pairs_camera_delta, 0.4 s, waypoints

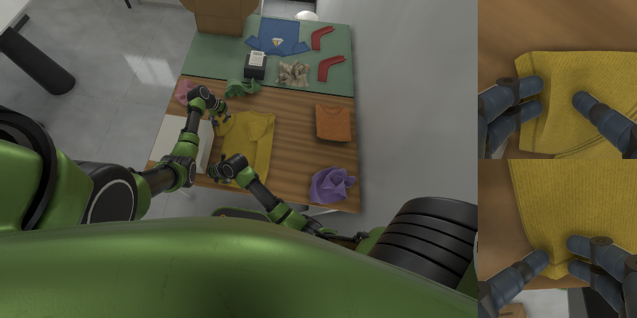R -85 95 878, 0 36 93, 99 14 -5, 14, tips 0 -16 145, 12 16 146, -12 16 146. L -99 -197 989, 0 35 94, 97 -24 9, 24, tips 0 21 145, 12 -20 146, -12 -19 146. Base. Camera 871, 0 -36 -93

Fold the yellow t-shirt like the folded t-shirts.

R: position x=+7 y=+2 z=+2 rotation rx=-0.1 ry=+0.1 rz=+0.0 grip=-14 thumb thumb_x=+0 thumb_y=+8 thumb_z=+0 index index_x=+0 index_y=-6 index_z=+0 middle middle_x=+0 middle_y=-7 middle_z=+0 | L: position x=+6 y=+0 z=+3 rotation rx=-0.2 ry=-0.1 rz=+0.1 grip=-14 thumb thumb_x=+0 thumb_y=-7 thumb_z=+0 index index_x=+0 index_y=+6 index_z=+0 middle middle_x=+0 middle_y=+6 middle_z=+0 | base forward=+0 left=+0 turn_left=+0.0
